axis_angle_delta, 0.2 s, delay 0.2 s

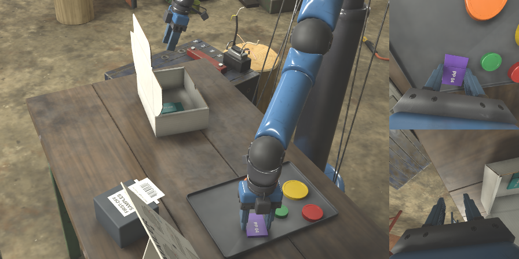R 438 -173 114, 31 0 -95, 1 100 0, 44. L 428 593 17, 0 0 -100, -97 23 0, 49. Base. Camera 826 1276 904, -25 -75 -62, -95 30 3

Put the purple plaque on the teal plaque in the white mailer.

right position: 0.0 0.0 0.0
left position: 0.5 -4.3 4.2; rotation: 0.01 -0.01 -1.00 8.9; gripper: 3.4
base: 0.0 0.0 0.0
